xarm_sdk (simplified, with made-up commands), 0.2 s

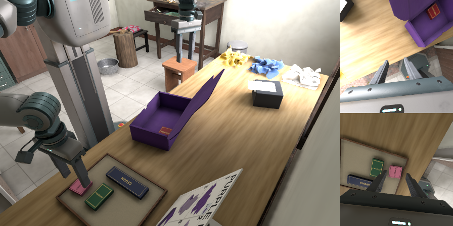R 488 -485 59, 0 0 -100, -99 -10 0, 70. L 504 164 178, 1 -11 -99, -38 -92 9, 56. Base. Camera 950 -649 617, -43 64 -63, 85 53 -4
right.set_servo_cartesian([488.3, -485.2, 58.9, 179.9, 0.0, -84.1])
right.set_gripper_position(464)
left.set_servo_cartesian([503.7, 163.8, 178.1, 174.6, -3.1, -22.1])
left.set_gripper_position(371)
base.move(0.0, 0.0, 0.0)

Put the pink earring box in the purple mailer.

right.set_servo_cartesian([492.9, -484.0, 36.7, 179.8, 0.1, -83.6])
right.set_gripper_position(424)
